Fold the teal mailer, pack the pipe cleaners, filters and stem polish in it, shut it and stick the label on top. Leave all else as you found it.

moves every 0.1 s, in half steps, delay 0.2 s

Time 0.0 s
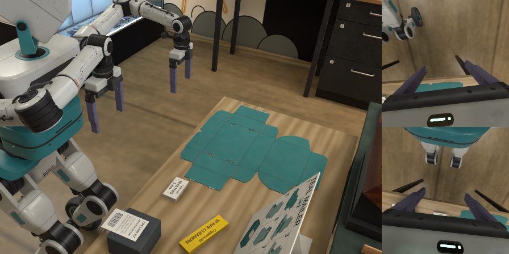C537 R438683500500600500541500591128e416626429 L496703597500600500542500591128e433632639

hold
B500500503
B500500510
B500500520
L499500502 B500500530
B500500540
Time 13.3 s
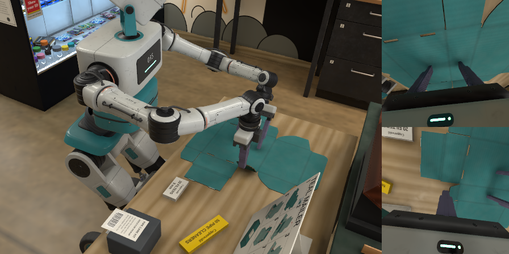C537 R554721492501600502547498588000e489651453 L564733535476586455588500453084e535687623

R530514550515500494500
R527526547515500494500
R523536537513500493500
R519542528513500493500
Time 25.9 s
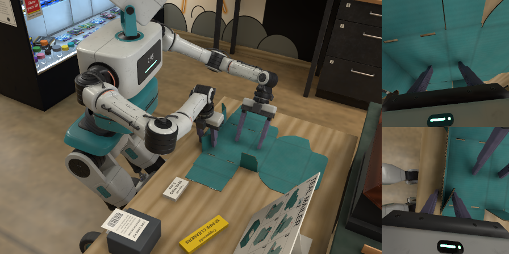C537 R525730533513597523587500450044e486658449 L565733535476586454588500453083e535687623

R535474549 L498516504
R523448528 L499498506503500499460
R511422513506498497500 L501466523503500499460
R511406501513498493528 L501432544501500498460
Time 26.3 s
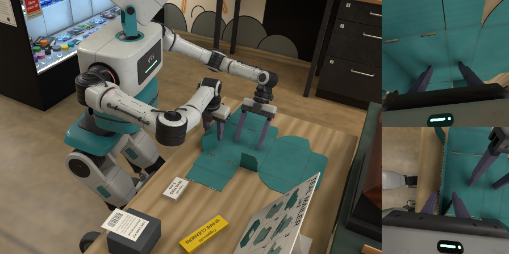C537 R532726542513597522587500450044e492657457 L565733535476586455588500453084e535687623

R534422480514498491500 L495418563505500496500
R557458465515496492500 L489422576511500497460
R559514466515496492500e476526469 L478428583514500496460
R546562475515498492500e478546474 L465436586512500495460
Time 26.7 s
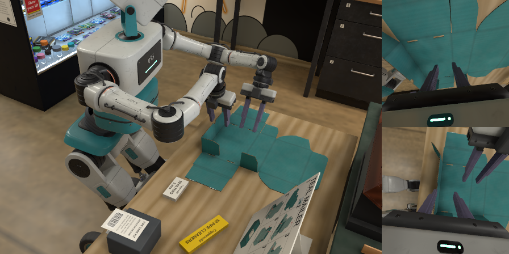C537 R537709540517594531588500452063e490651454 L564719545479588458589499454044e536682630

R524586486514498491500 L444456583512500495471
R507588495511498492500 L427476581514500496500
R497570501507500495500 L415484577513500498500
R497550501506500497500 L414496572513500498500
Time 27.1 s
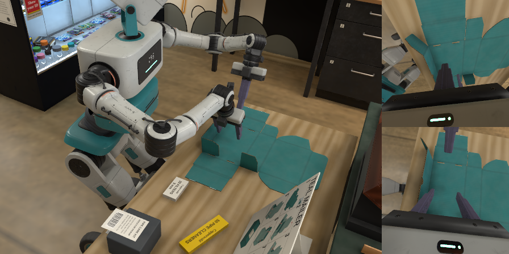C537 R545722535521589541589500454072e485660449 L555707564484593466589498454000e533676645

R500534500 L422530560514500496500
R500526500 L436564543513502498500
R499522502 L460584524509502500500
R500520500 L483590511504500500500
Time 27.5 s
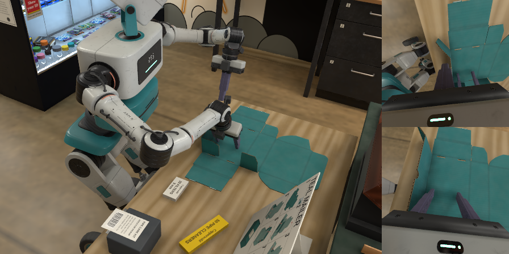C537 R545732535523587545589500454072e482668447 L537710578488596474589499455000e525674660

R500522500 L495576504
L499554502
L503532499
L503518499
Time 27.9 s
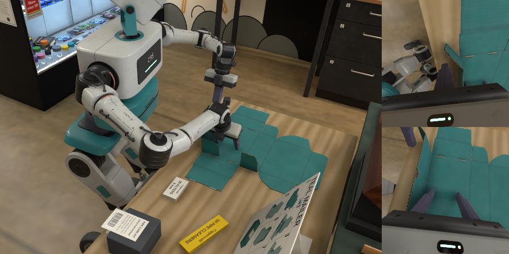C537 R545733535523586545589500454072e482669447 L533726580489597477589500454000e518679665

L503508499
hold
hold
hold
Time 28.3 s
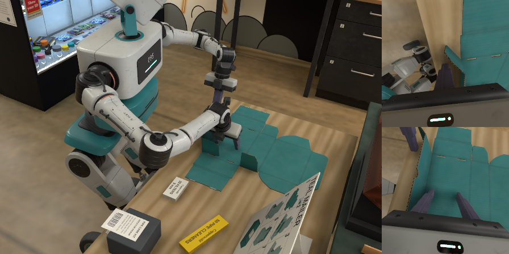C537 R545733535523586545589500454072e482669447 L533730580489597477589500454000e517680665

hold
hold
hold
L503502499
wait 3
L519500524500500500540
L539500546500500500540
L547502548499500502540
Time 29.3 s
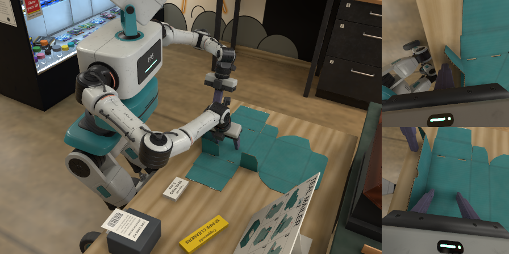C537 R545733535523586545589500454072e482669447 L534730580488597477589500454000e517680665

L545502535499500502540
L539502516500500500540
L533502497501500498534
L531502476
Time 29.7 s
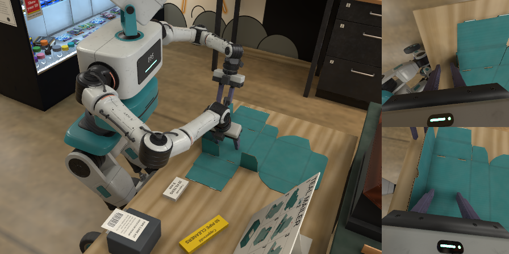C537 R545733535523586545589500454072e482669447 L542730589488596477589500454032e514676670

L529502459
L521500443
L510500435
L494502440
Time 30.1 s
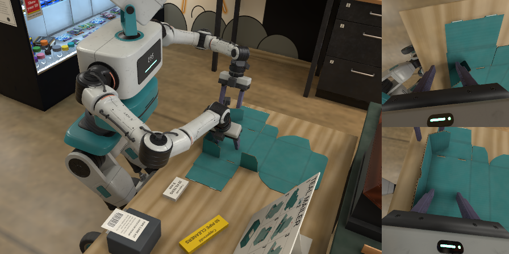C537 R545733535523586545589500454072e482669447 L549730583488597477589500454066e519679664

L479502450
L471502461
L467502469
L475502471499504502500
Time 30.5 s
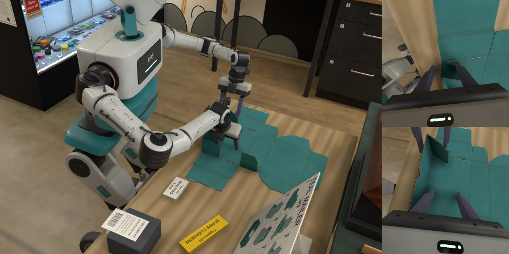C537 R545733535523586545589500454072e482669447 L547730571489597477589500454066e525683654

L485502474499508502460
L493500483499506502460
L498502495500504500460
L501502498
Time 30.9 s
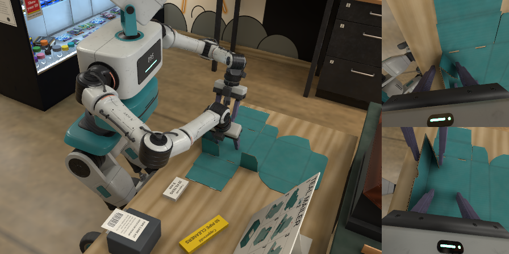C537 R545733535523586545589500454072e482669447 L542730565488597477587500451066e526685649

L502502501500500500460
L502502501499500502470
hold
hold
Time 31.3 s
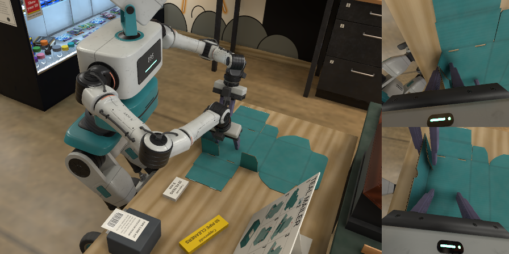C537 R545733535523586545589500454072e482669447 L542730565488597477587499451026e527685649

hold
L499500502502502501500
L499500502502502501534
L497500501502504501500
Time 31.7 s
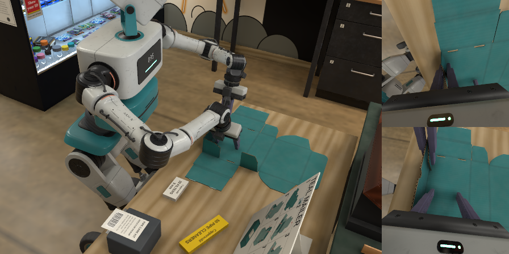C537 R545733535523586545589500454072e482669447 L542730565488597477588499452010e527685649

hold
hold
hold
hold
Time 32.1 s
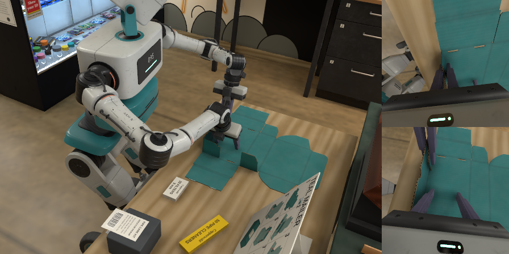C537 R545733535523586545589500454072e482669447 L542730565488597477588499452016e527685649

hold
hold
L500502496
L490502467
L482496440
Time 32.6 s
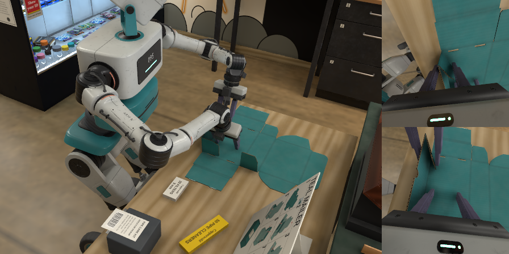C537 R545733535523586545589500454072e482669447 L542730565488597478587500451044e527685649

L484476446
L490450467500496500500
L501422489504474502500e529452484
L514406508509450505500e533418502
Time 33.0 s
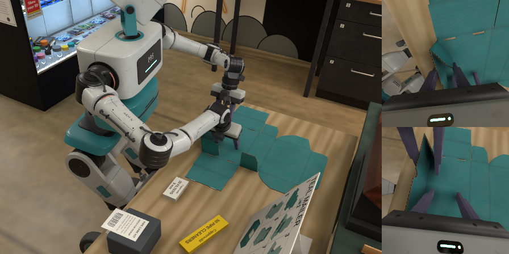C537 R545733535523586545589500454072e482669447 L538728556488597478587500451044e530686640

L539418533512436504500e523414521
L561444551512432504460e507426538
L579474563511434506460e496452537
L589494566511438506460e491474534
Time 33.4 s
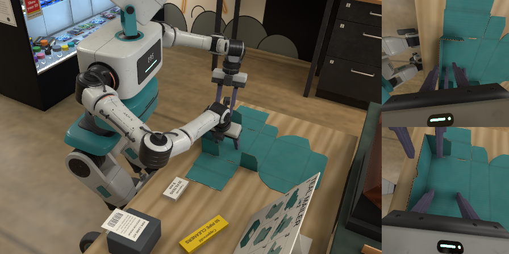C537 R545733535523586545589500454072e482669447 L540711556492598479597502474044e536672640

L597512559512440504500
L604520547512438502471
L607528528512440502500
L609536513511442501500
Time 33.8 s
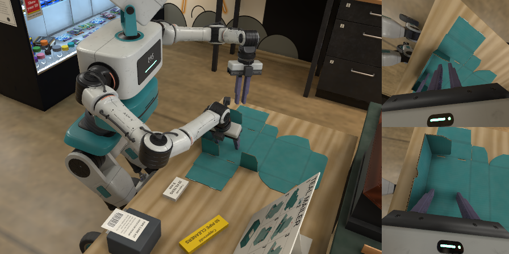C537 R545733535523586545589500454072e482669447 L560707571498599486595506530008e535665646

L606548505511440501500
L598556500512442499500
L580568495512448499500
L561574492509456500500
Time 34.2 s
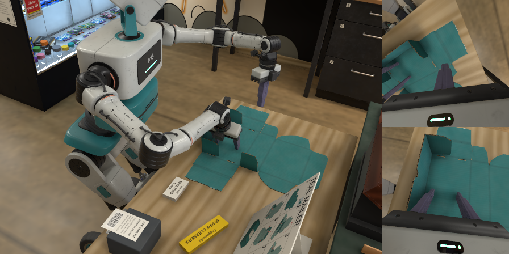C537 R545733535523586545589500454072e482669447 L581713575499600493576505565000e539665637

L535568494505474498500
L516552495
L506534497
L504520497
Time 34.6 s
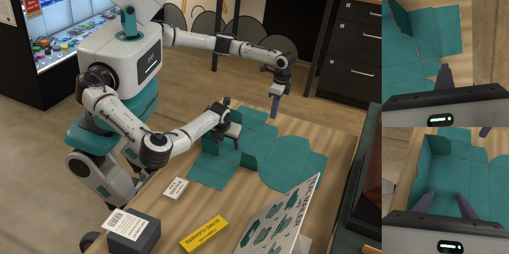C537 R545733535523586545589500454072e482669447 L596728575499600500546500589000e541668624

L502510496
L501506498
hold
hold
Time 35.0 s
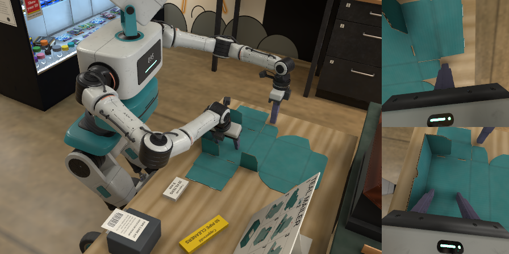C537 R545733535523586545589500454072e482669447 L597733575500600500546500589000e541670623

hold
hold
L500504500
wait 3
L502502501
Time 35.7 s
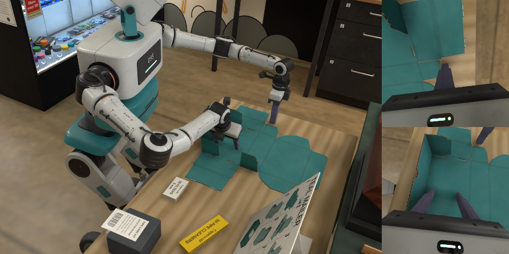C537 R545733535523586545589500454072e482669447 L597733574500600500546500589000e541670624

L503504504
L503512504
L500518500
L497514494
L496506486
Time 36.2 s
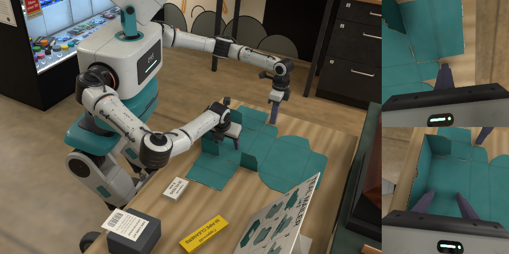C537 R545733535523586545589500454072e482669447 L597735575500600500546500589000e540671624

L495506484
L496504486
L498500492
L498492495
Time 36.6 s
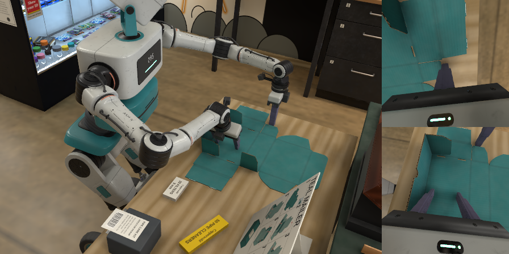C537 R545733535523586545589500454072e482669447 L596735573500600501546499589000e540671623

L498482492
L498476492e504482500
L495474488
L494474485
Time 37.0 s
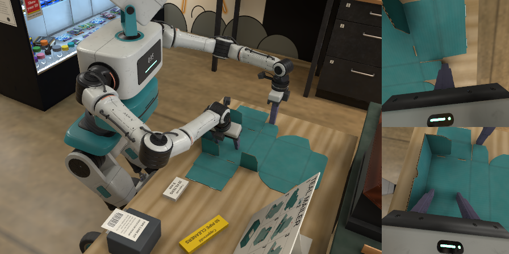C537 R545733535523586545589500454072e482669447 L596732573501600501546499589000e541671623

L492472482
L490472476
L487476470496500503500
L483482464494504503500
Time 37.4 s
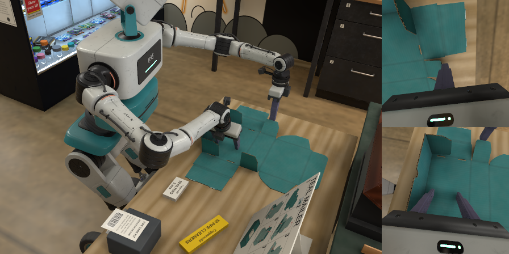C537 R545733535523586545589500454072e482669447 L595726571501600501546499589000e541667623

L477490454491526504500
L472498442488552505500
L469508435484576505500
L467522439482594504500
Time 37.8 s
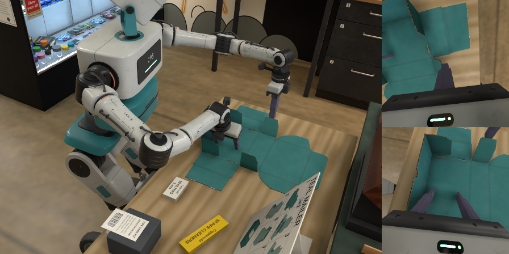C537 R545733535523586545589500454072e482669447 L592720565500600497556502583000e542665621

L469542449484600500500
R499522497 L469556456485600499500e496524491
L473566470485598494500e496524498
R499522497 L480572487487592491500e494532503
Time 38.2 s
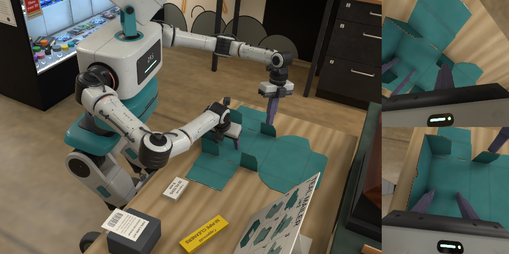C537 R545733535524586546589500454072e482669447 L586719550495599484596509528000e542666618

L490546481482580490500e494526499
L495534484487564491500e495516497
L498524492492538493500
L500514496
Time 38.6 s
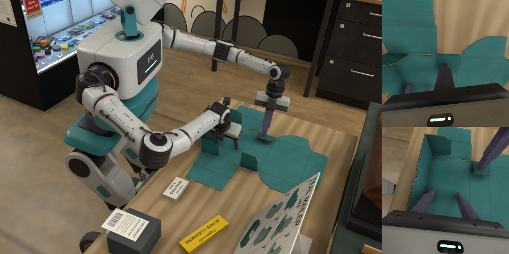C537 R545733535523586545589500454072e482669447 L582731546489597478593503464000e541672618

hold
L501510498500500500540
L503502499502500501540
L503488504504500502540
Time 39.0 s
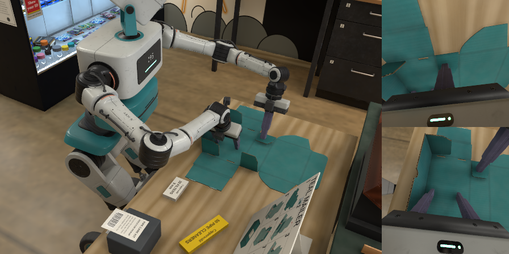C537 R545733535523586545589500454072e482669447 L582733546489597477589500454000e540673617

L509466514507500499540
L515452526512500499540
L525468543522500501540
L528492549527502501540
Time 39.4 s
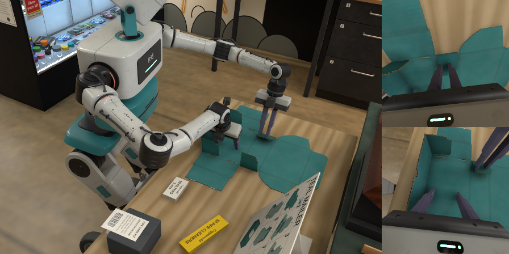C537 R545733535523586545589500454072e482669447 L583728548489598482589501454030e541670617

L520502531518502501536
L509502512507500499500
hold
hold
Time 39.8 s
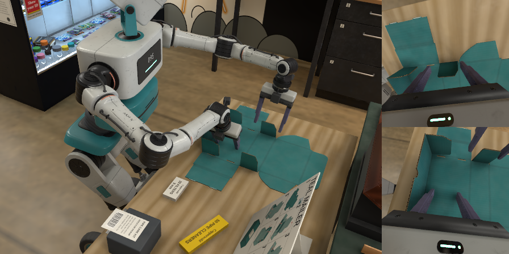C537 R545733535523586545589500454072e482669447 L587725556488599496588509453095e542665612

hold
hold
hold
hold
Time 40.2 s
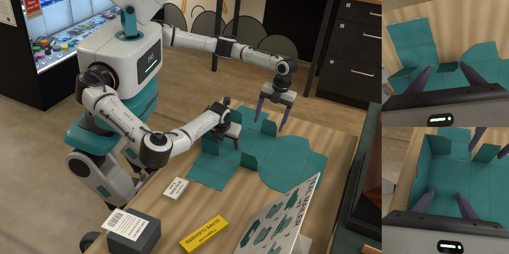C537 R545733535523586545589500454072e482669447 L587725556489599496588508454095e542665611

L494502503500500500503
L485502506
L482496508
L482486508
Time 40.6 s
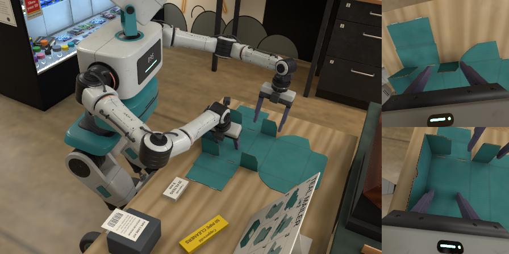C537 R545733535523586545589500454072e482669447 L586725556489599496588508454096e542665612

L475480514
L467476519
L464480521
L462484520502500505497
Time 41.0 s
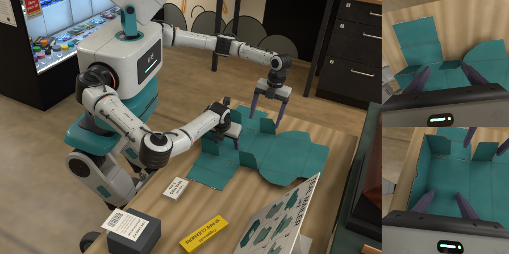C537 R545733536523586546589500455072e482669447 L582721558490599495588506454099e542665618

L458488523502498505500e497494535
L452496526e495498538
L451504528503498506500e492508536
L451512528503496506500
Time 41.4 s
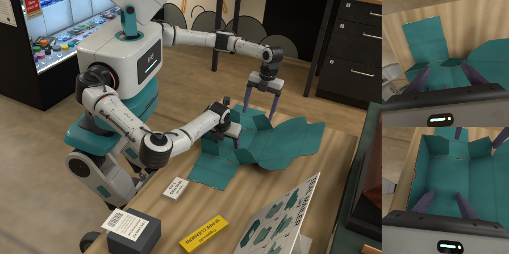C537 R545733536523586546589500455072e482669447 L574716562492599494589505455099e541664627

L451524528503496504500
R501520494 L454532525500496500500
R501510494 L470534518500498500500
R499492493495500502478 L486532509501500503482
